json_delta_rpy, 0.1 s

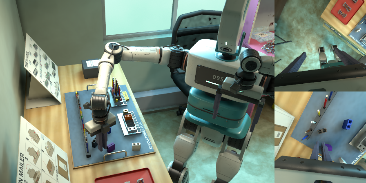R 506 -370 46, -1 -1 -100, -94 33 0, 11. L 349 130 314, 0 0 -100, 0 -100 0, 128. Base. Camera 1253 233 1035, -71 -40 -58, -51 86 2

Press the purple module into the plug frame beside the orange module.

{"right": {"grip": 0.02}}
